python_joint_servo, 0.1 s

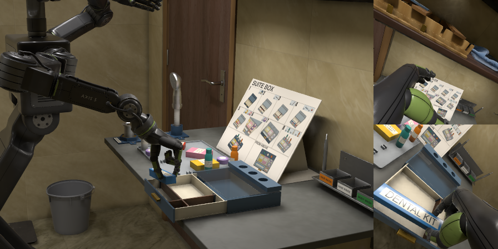R joints 77 127 -97 114 91 -32 -12, 242 -590 99, 1 -13 -99, 100 -7 2, 14, tips 16 27 124, 16 66 125, 7 45 63, -10 43 56, -22 42 51. L joints 114 12 -56 114 58 -92 143, 368 -123 550, 29 -87 -39, -95 -31 -2, 96, tips 15 12 123, 21 -106 124, 4 -106 125, -13 -107 122, -28 -104 102. Torso joints 444. Camera -328 -1829 598, 44 86 -25, 89 -45 2
right.servo_j([1.341, 2.213, -1.689, 1.983, 1.582, -0.562, -0.218])
right.gripper.move(0.014)
right.move_thumb(0.016, 0.027, 0.124)
right.move_index(0.016, 0.066, 0.125)
right.move_middle(0.007, 0.045, 0.063)
right.move_ring(-0.010, 0.043, 0.056)
right.move_little(-0.022, 0.042, 0.051)
left.servo_j([1.993, 0.205, -0.975, 1.992, 1.016, -1.609, 2.491])
left.gripper.move(0.096)
left.move_thumb(0.015, 0.012, 0.123)
left.move_index(0.021, -0.106, 0.124)
left.move_middle(0.004, -0.106, 0.125)
left.move_ring(-0.013, -0.107, 0.122)
left.move_little(-0.028, -0.104, 0.102)
torso.move(0.444)

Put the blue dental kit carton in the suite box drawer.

right.servo_j([1.327, 2.195, -1.702, 1.978, 1.539, -0.548, -0.197])
right.gripper.move(0.000)
right.move_thumb(0.018, 0.043, 0.119)
right.move_index(0.018, 0.050, 0.120)
right.move_ring(-0.010, 0.043, 0.055)
